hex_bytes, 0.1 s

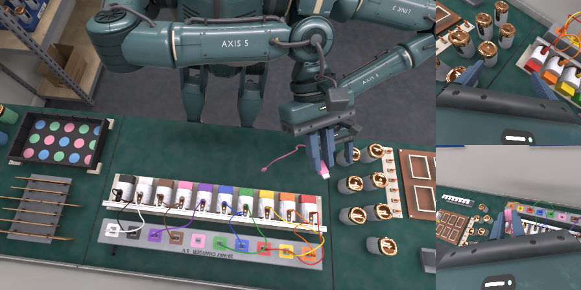R 186 415 119, 25 64 -73, -94 0 -33, 15. L 355 714 194, 25 63 -74, -95 0 -32, 100. Base. Camera 825, -1 94 34, 100 1 0

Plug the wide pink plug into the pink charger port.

7E88857DD78A804866FFF79E8E67B48088007F616E800800800
